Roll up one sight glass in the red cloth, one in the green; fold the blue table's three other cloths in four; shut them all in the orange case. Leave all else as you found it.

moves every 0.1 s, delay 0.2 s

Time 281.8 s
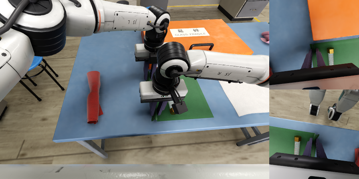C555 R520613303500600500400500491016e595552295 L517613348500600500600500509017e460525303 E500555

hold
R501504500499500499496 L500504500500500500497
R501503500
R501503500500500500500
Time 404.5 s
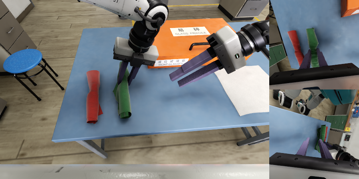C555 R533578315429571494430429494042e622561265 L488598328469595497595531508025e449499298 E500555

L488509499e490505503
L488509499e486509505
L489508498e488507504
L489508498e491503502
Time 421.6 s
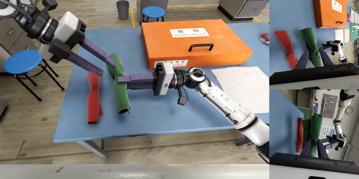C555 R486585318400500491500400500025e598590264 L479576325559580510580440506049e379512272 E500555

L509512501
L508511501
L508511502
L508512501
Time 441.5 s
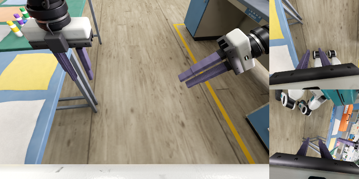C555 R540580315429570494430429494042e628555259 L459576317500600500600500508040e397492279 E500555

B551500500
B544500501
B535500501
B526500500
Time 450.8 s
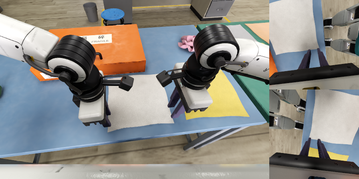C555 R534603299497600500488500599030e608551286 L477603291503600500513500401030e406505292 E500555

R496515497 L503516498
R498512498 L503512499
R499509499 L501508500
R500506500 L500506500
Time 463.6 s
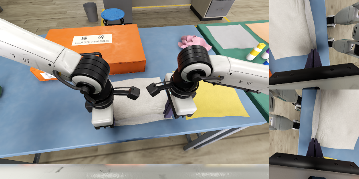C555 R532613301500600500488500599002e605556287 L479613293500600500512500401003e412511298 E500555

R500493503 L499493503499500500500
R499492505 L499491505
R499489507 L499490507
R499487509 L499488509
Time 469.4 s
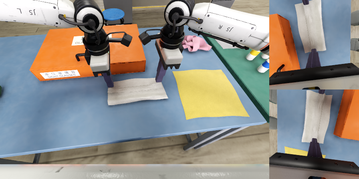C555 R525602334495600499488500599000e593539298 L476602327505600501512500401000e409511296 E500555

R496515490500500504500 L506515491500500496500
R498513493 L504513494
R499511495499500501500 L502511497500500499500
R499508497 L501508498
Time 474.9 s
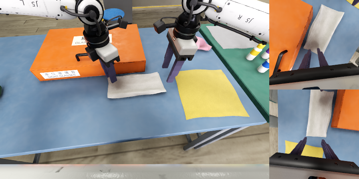C555 R535595338495600500490500599077e600537295 L476599335505600502567498426033e412509297 E500555

R513498496 L498501498499483502500
R513498496500501498509 L498501499499484502500
R513499496499501498500 L499502499499484501500
R513499496499500498510 L499503499499483501500
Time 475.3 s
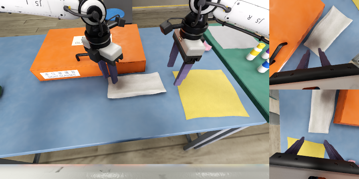C555 R540594336497600500491500600097e602536293 L476599335502600501582499443038e413508297 E500555

R512500495500500499500 L499505499499483501500
R511501495500501499509 L500506499499483501500e506497501
R510502494 L501508500499483500500
R509502494500501499509 L501508501500483500500
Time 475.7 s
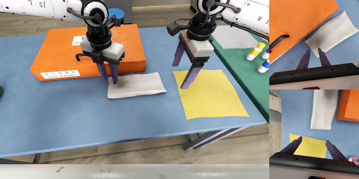C555 R546594334500600500492500600117e607536290 L475601334500600500595500469038e415507298 E500555

R509503494500501500500 L501509500500484500500
R509503494500501500500 L501509500500484500500
R509503494500501500500 L501510501500484500500
R508503495500501500500 L501509501500486500500
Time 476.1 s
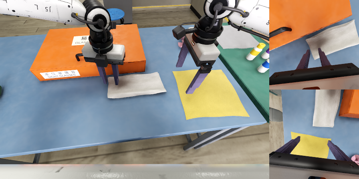C555 R550595332500600500493500600126e609536288 L476605334500600499600500491038e417507298 E500555

R506503496 L501508500500490500500
R504502496500501500500 L501508500501493500500
R503502497 L500508500501496500500
R502502498 L500508499
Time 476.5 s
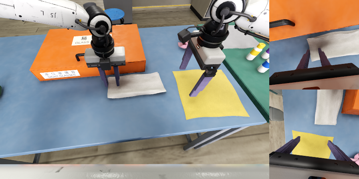C555 R553596329500600500495500600126e613537285 L476609335500600500599500511038e418509299 E500555

R501502498 L500507500
L500506500
R500501499 L500503500500500500500
L500502500
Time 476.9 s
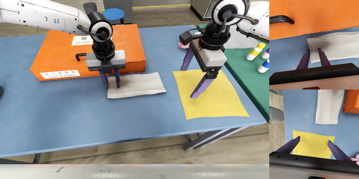C555 R554597329500600500495500600126e614537284 L476612334500600500599500512038e419510300 E500555

hold
hold
R500500500
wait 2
L500502500
L500504500
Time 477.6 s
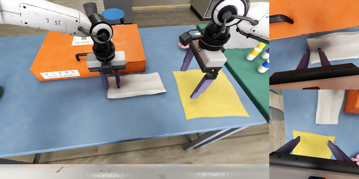C555 R554597328500600500495500600126e614537284 L476613334500600500599500512038e419511300 E500555

L500505500
L500506500
hold
hold
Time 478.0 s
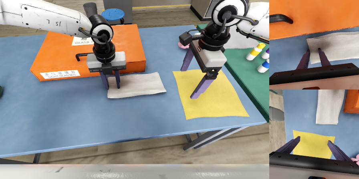C555 R554597329500600500495500600126e614537284 L476613335500600500599500512038e419511300 E500555

L500505500
L500505500500500500492
hold
L500504500
hold
L500505499499500500495
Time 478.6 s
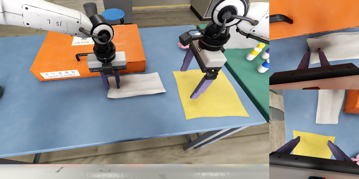C555 R554597328500600500495500600126e614537284 L476613335500600501599500512030e419511300 E500555

hold
L500505499500500499493
hold
L500505499499500500494
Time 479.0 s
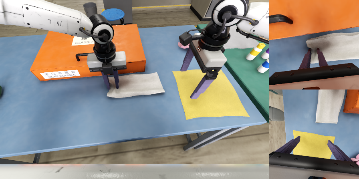C555 R554597328500600500495500600126e614537284 L476613335499600500599501512026e420511300 E500555

hold
L500505499500500500494
hold
L500505499500500500497
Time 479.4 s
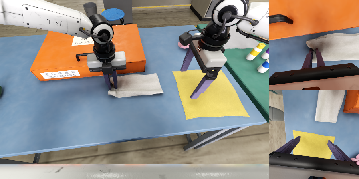C555 R554597328500600500495500600126e614537284 L476613335499600500599501512015e419511300 E500555

hold
L500505499499500500500
hold
hold
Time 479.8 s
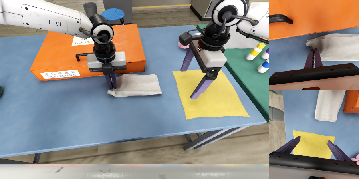C555 R554597328500600500495500600126e614537284 L476613335500600501599500512006e419511300 E500555

hold
hold
L500506499
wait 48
L500503500
L499504499
hold
L498503499
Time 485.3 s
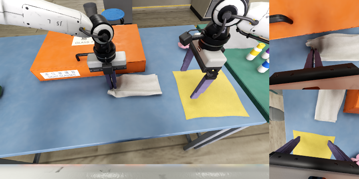C555 R554597328500600500495500600126e614537284 L476613335500600500599500513005e419511300 E500555

L498501499
L497499498
L494498497
L490498497500500499495
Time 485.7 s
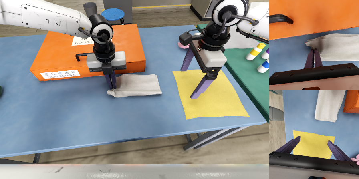C555 R554597328500600500495500600126e614537284 L476613335500600500599500512005e419511300 E500555

L485499495
L479499494
L474499493
L469500493e470507488
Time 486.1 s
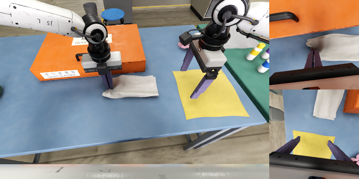C555 R554597328500600500495500600126e614537284 L472612333501600500599499512004e414510298 E500555

L465501493e466509485
L461501493e467505482
L458500494e465510479
L457500494e466511477
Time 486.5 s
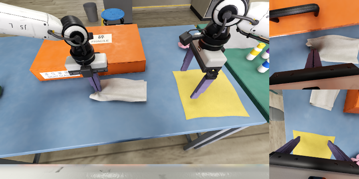C555 R554597328500600500495500600126e614537284 L459612330501600500599499512002e402512293 E500555

L456501494e469511476
L457500494e470513474
L456501494e473512473
L456501495e477508473
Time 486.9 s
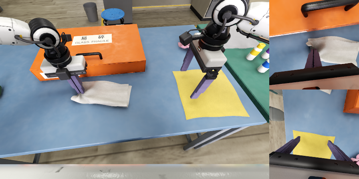C555 R554597328500600500495500600126e614537284 L440612327501600500599499512002e387516282 E500555

L456500495
L457500494e480511472
L457500494e482515473
L456501494e485512474
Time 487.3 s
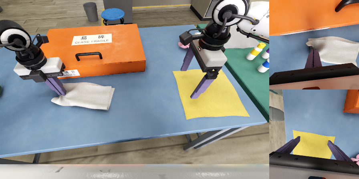C555 R554597328500600500495500600126e614537284 L421612325501600500599499512002e375520270 E500555

L456501494e488506475
L457500495
L458500495
L460499495
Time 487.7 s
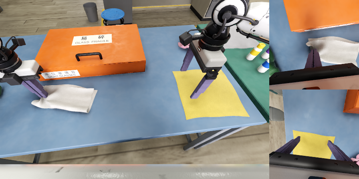C555 R554597328500600500495500600126e614537284 L402612322501600500599499512002e368525258 E500555

L465499495
L472498496
L483495498
L492492500
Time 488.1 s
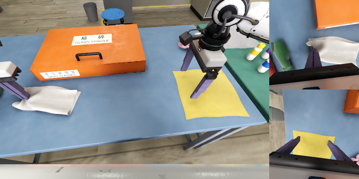C555 R554597328500600500495500600126e614537284 L383612320501600500599499512002e365528248 E500555

L500489501
L506488501
L509489500
L508490501
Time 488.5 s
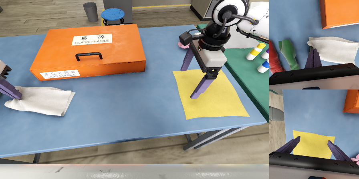C555 R554597328500600500495500600126e614537284 L380609320501600500599499512002e365527247 E500555

L505493501
L504496501499500500500
L502498500
hold
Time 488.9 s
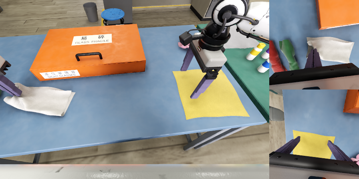C555 R554597328500600500495500600126e614537284 L383604320500600500599500512002e365527248 E500555

L500500500
hold
hold
L500502500500501500500
L500503500500503500500
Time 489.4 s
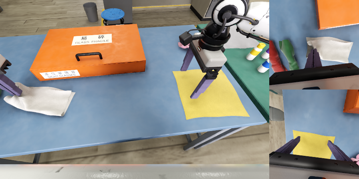C555 R554597328500600500495500600126e614537284 L384604320500600499599500512002e365526248 E500555

L500505500500504500500
L500507501501506500500
L500510502501508500500
L500511501500509500500
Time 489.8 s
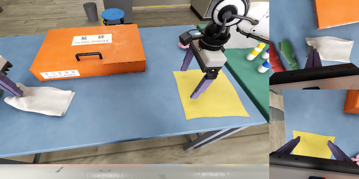C555 R554597328500600500495500600126e614537284 L384606320500600499600500508002e365527249 E500555

L500510501500508501500
L500508501501507501500
L501506501501505500500
L500504501500503500500
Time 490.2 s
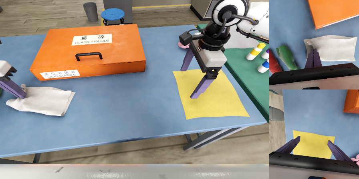C555 R554597328500600500495500600126e614537284 L384610321500600500600500495002e365527250 E500555

L500502500
hold
hold
hold
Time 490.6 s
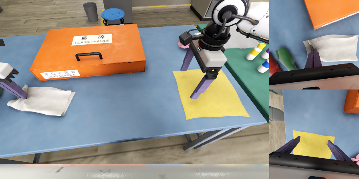C555 R554597328500600500495500600126e614537284 L384611321500600500600500491002e365527250 E500555

L500500500500500500536
hold
hold
hold
hold
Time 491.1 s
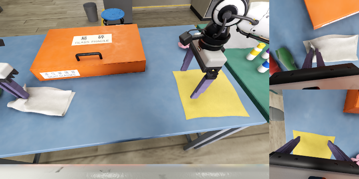C555 R554597328500600500495500600126e614537284 L384611321500600500600500491026e365528250 E500555

hold
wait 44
L500500500500500499522
hold
L499501500
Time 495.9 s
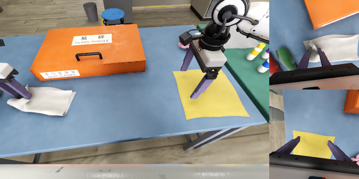C555 R554597328500600500495500600126e614537284 L384611321500600500600500491038e365528250 E500555

hold
L500502500
L500502500
L500502500
